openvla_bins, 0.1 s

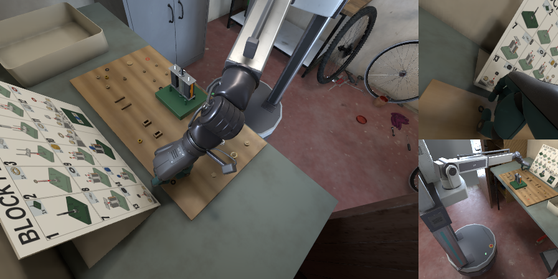R -97 105 501, -15 51 85, -89 30 -33, 3, tips 18 32 104, 19 63 104, 6 36 87, -9 31 78, -19 32 70. Base. Camera 1325, 11 -49 -86

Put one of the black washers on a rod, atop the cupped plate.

128 130 131 128 128 128 8 128 128 128 128 128 128 128 128 128 128 128 128 128 128 128 128 128 128
